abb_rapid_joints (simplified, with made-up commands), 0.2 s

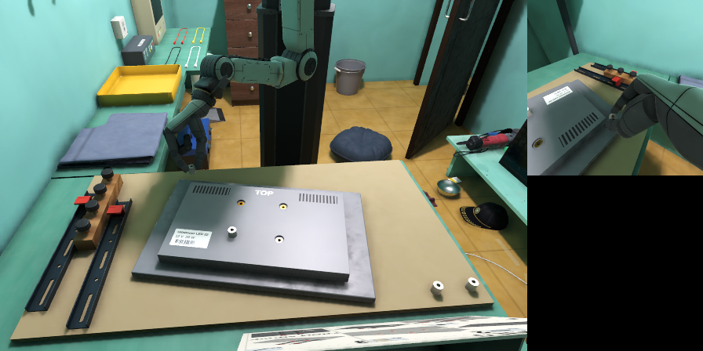R joints 34 -14 122 11 -61 35, 498 -180 89, 49 30 -82, 53 -85 0, 2, tips 20 40 148, 21 71 150, 8 52 79, -14 50 71. Torso joints 684. Base. Camera 1128 142 595, -76 -16 -62, -20 98 -1
MoveAbsJ [33.8,-13.9,122.4,11.0,-60.7,35.3], v10, fine, tool0;
g_MoveTo 2.1;
Set_thumb [19.9,40.5,148.4];
Set_index [21.5,71.5,149.7];
Set_middle [8.2,52.0,79.0];
Set_ring [-13.9,49.6,70.5];
Set_torso [683.6];
Set_base [0.0,0.0,0.0];

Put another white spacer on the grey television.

MoveAbsJ [24.0,-13.4,123.6,3.0,-61.2,45.8], v300, fine, tool0;
g_MoveTo 0.3;
Set_thumb [20.9,52.5,145.1];
Set_index [23.1,60.4,146.1];
Set_middle [8.2,53.1,76.9];
Set_ring [-13.8,50.4,68.3];
Set_base [0.1,0.0,0.0];
